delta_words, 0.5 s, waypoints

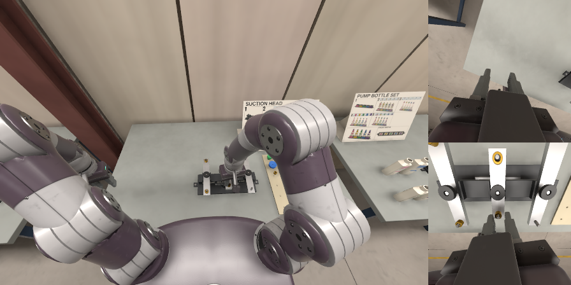R 71 644 296, 0 100 0, 97 0 23, 24. L -430 594 259, 0 100 -1, 94 0 34, 40. Base. Camera 783, 0 78 63, 100 0 0

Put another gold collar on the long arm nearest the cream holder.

R right 170 down 14 away 71 cw 7 L right 0 B500500500
